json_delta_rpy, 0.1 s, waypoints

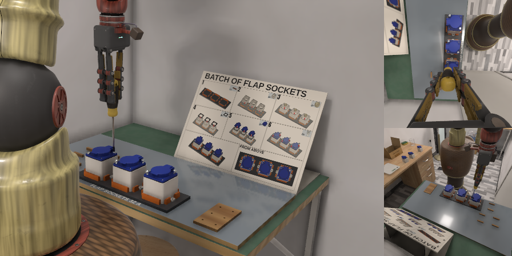R 555 333 254, 0 0 -100, -100 -9 0, 31. Camera -309 -507 559, 79 53 -31, 57 -82 5

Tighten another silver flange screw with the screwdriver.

{"arm": {"position": {"x": -0.5, "y": -0.3, "z": 0.4}, "rotation": {"roll": 0.0, "pitch": 0.1, "yaw": 40.1}, "grip": 0.16}}
